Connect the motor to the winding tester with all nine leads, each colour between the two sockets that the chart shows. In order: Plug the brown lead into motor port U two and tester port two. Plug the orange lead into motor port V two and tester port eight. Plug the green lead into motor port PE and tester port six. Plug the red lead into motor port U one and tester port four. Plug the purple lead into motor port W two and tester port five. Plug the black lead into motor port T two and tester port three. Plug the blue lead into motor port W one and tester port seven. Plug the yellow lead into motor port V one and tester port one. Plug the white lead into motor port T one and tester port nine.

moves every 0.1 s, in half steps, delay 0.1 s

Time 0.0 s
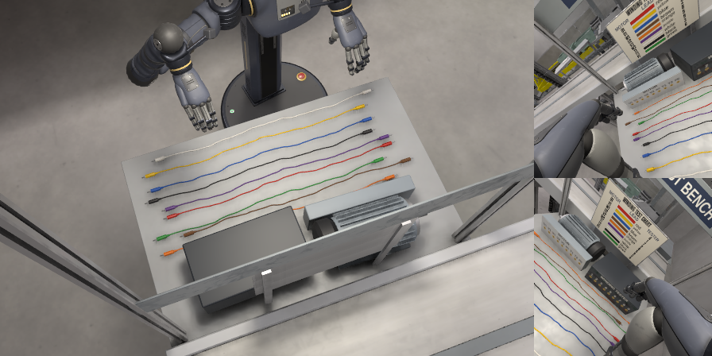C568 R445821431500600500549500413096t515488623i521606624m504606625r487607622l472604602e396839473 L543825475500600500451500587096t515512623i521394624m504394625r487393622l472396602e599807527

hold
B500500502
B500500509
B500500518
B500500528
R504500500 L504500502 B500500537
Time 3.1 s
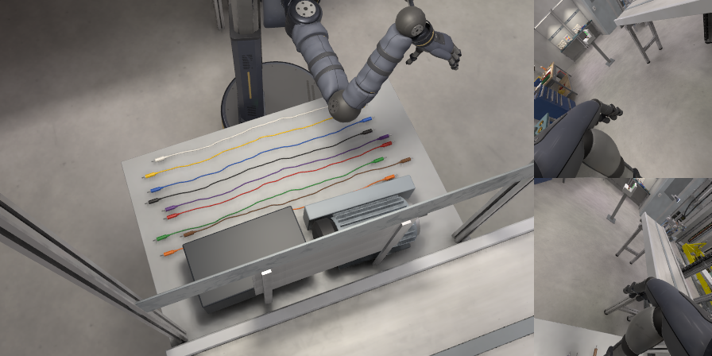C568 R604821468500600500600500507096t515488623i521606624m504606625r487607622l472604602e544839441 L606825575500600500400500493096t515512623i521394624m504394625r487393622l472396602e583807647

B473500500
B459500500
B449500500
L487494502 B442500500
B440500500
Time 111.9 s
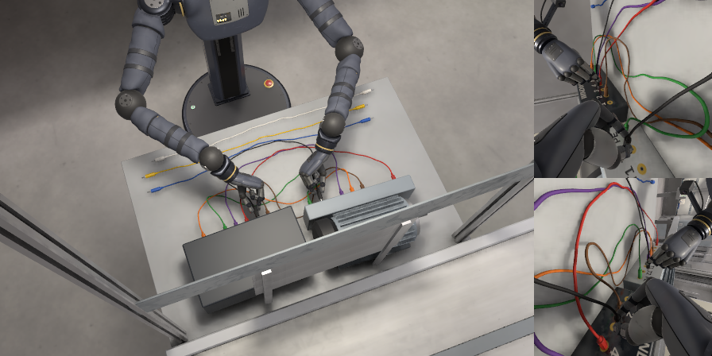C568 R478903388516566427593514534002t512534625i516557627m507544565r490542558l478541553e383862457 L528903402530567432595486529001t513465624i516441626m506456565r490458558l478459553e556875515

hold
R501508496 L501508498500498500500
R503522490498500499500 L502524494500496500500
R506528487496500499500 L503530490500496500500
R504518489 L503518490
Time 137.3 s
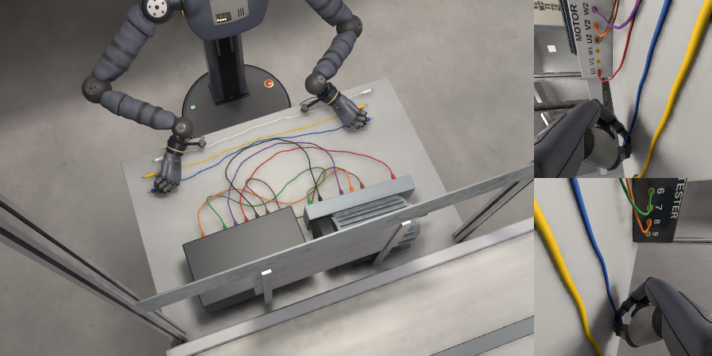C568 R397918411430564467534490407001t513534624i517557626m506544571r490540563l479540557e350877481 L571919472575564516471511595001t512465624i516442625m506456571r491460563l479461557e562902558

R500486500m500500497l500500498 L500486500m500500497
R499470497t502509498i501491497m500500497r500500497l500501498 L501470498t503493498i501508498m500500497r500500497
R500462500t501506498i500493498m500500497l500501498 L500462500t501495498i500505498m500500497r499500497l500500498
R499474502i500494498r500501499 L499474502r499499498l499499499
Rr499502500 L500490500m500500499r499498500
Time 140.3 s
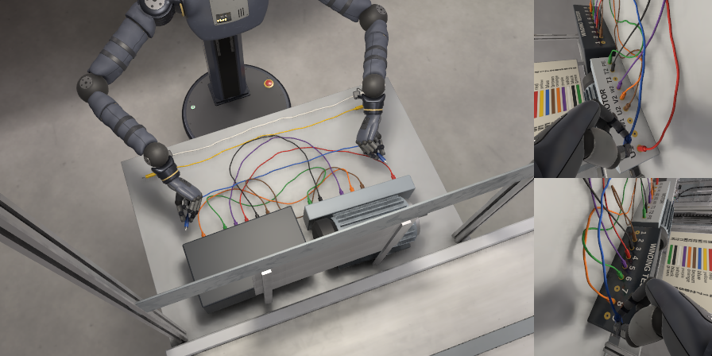C568 R428895376490563423599509495002t512534624i516556626m507545563r490543557l478542551e353858470 L577895428554563445576491564001t512465624i517443625m506455563r489457556l478458551e579875547

R546512500503464505500t502509498i501492497m500499500 L483506461505538497500
R544520501505462506500t502507498i501494498m500499502r500499501l500499501 L479516466505536497500
R540526498505462506500m500499503r500499503l501499502e540512481 L482528471505536497500t503491498i501508498
R535532496503468503500m500500503l501499503e539514483 L487536475505532497500t503494499i500505499
R529534494501478503500m500500503 L492536479503522499500t503495499i500504499m500501502r500501502l501501501
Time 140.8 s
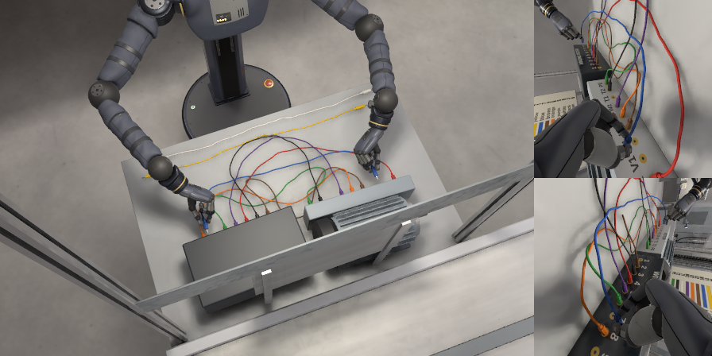C568 R440900376512566426595514528002t512534625i517557626m507544565r490542558l478541552e362860465 L572900418535566433593487535001t512465624i517442625m506455563r489457556l478458551e574873535

R520528498501488503500 L494528486502512501500t501496498m500501503l501501502
R509512499500496500500 L497516495m500501503r500501503
R502502501 Lm500500502l501501502
hold
Rr500499501
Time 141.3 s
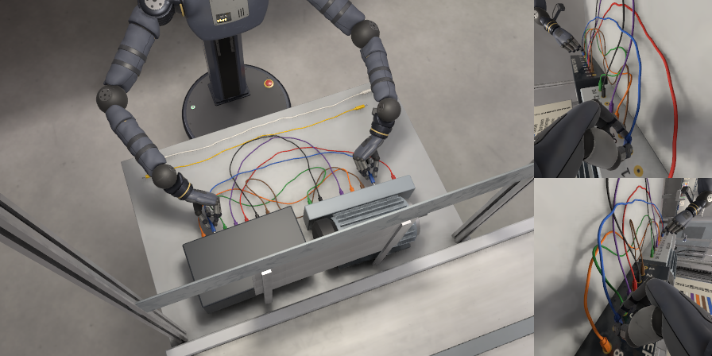C568 R444905375518566427593514535002t512534624i517557626m507544567r490542559l479541554e368863463 L571905415529566431595487528002t513465624i516442626m507456566r490458559l479460554e570874530

L500500500
R501506496498502499500 L501504496
R505514491496506499500 L503514490504504499500
R506516487496506499500 L504516487
R506510489 L504508487504502501500
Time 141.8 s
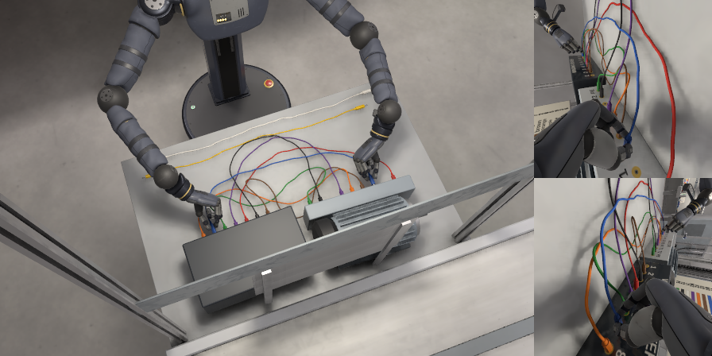C568 R445907374516565426594514532002t512534624i517557626m507544567r490541560l479541554e368864463 L572907414529568432595486526002t513465624i516442626m507456567r490458560l479460554e569874528

R502502492 L503500490
R502498494 L502498494500500500500
hold
L501500498
R501500498
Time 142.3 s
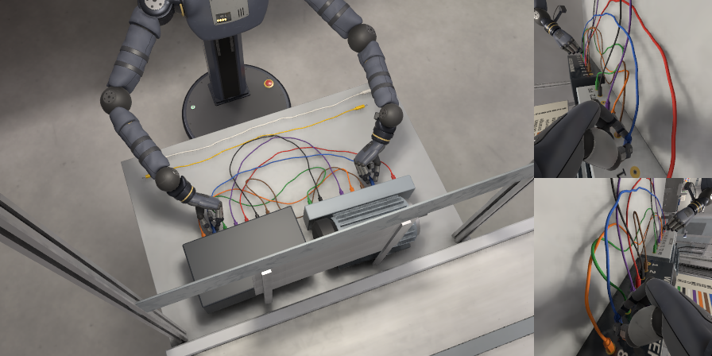C568 R445907372516564425594514532002t513534624i517557626m507544567r490541560l479541554e371865462 L572907412528568433596486526002t513465624i516442626m507456567r490458560l479460554e567873525

hold
hold
hold
L501500498
R501502498
R501502496 L501500498
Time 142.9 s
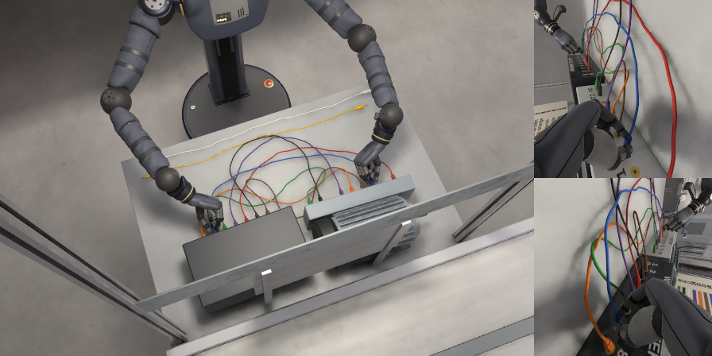C568 R445907372516564425594514532002t513534624i517557626m507544567r490541560l479541554e371865462 L572907412528568433596486526002t513465624i516442626m507456567r490458560l479460554e567873525

hold
hold
Rt501508498i500493498
Rt501511497i501490497m500500499r500501499 Lt500494499i501507498m500500501
Rt502516495i502485495m500500498r500501498l500500499 Lt500492498i501509497m500500499r500500499l500499499
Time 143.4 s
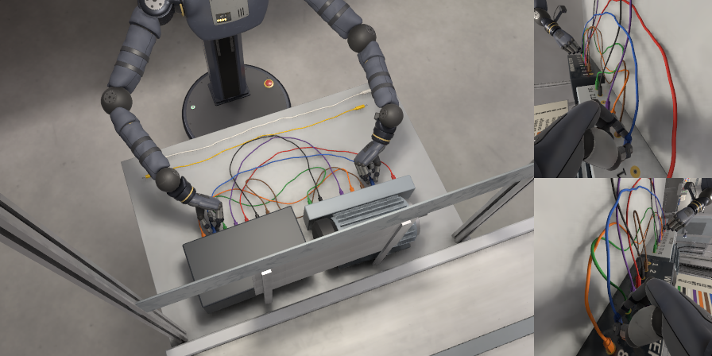C568 R446907372516564425594514532002t513534624i516557626m507544567r490541560l479541554e371865462 L572907412528568433596486526002t513465624i516442626m507456567r490458560l479460554e567873525

Rt502520493i503481492m500500497l500501498 L501500496m500500498r500499498
R502500494t503521493r500501497 L502500494t500491498m500500497r500499497l500499498
R502500492i504481492m500501498l500501498 L502500492t500490498i502509497
R503500490m500501498 L503502490t500488497i502511496m500499498l500499498
R504502489 L504502489t500487495i502513495
